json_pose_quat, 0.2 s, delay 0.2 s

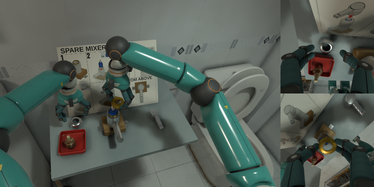R 556 13 1007, 0 -1 -100, -75 -66 0, 39, tips 0 -29 145, 12 27 146, -12 27 146. L 612 179 905, 0 1 -100, -2 -100 -1, 66, tips 0 42 145, 12 -41 146, -12 -41 147. Camera 77 139 1583, 63 -28 -73, -32 -94 9
{"right": {"position": [0.556, 0.013, 1.007], "rotation": [0.003, 0.911, -0.413, 0.001], "gripper": 0.039, "thumb": [0.000, -0.029, 0.145], "index": [0.012, 0.027, 0.146], "middle": [-0.012, 0.027, 0.146]}, "left": {"position": [0.612, 0.179, 0.905], "rotation": [0.003, -1.000, 0.010, -0.002], "gripper": 0.066, "thumb": [0.000, 0.042, 0.145], "index": [0.012, -0.041, 0.146], "middle": [-0.012, -0.041, 0.147]}}

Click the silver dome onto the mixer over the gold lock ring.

{"right": {"position": [0.560, 0.031, 0.972], "rotation": [0.001, 0.918, -0.397, 0.005], "gripper": 0.023, "thumb": [0.000, -0.005, 0.137], "index": [0.012, 0.008, 0.140], "middle": [-0.012, 0.007, 0.140]}, "left": {"position": [0.612, 0.178, 0.905], "gripper": 0.067, "thumb": [0.000, 0.043, 0.145]}}
